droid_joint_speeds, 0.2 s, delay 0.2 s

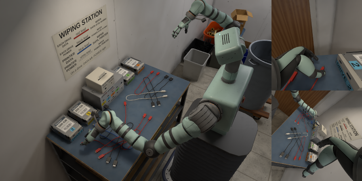R joints 62 92 -22 106 -91 97 121, 420 -308 363, 16 -8 -98, 42 91 0, 81, tips 13 -10 103, 18 89 104, 3 90 105. L joints 32 34 -2 78 16 -103 154, 581 512 48, 62 21 -75, 32 -95 0, 24, tips 12 -14 104, 13 -65 105, 5 -36 63. Torso joints 290. Base. Camera -33 908 1132, 39 -58 -71, -84 -55 0

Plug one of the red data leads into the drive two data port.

[0.02, 0.00, 0.00, -0.01, 0.00, 0.02, -0.01, 0.00, 0.000, 0.000, 0.000, 0.000, 0.000, 0.000, 0.000, 0.000, 0.000, -0.03, -0.14, 0.07, -0.16, -0.27, 0.25, -0.07, 0.70, 0.000, 0.000, 0.000, 0.000, 0.000, 0.000, 0.000, 0.000, 0.000, -0.005, 0.000, 0.000, 0.00]
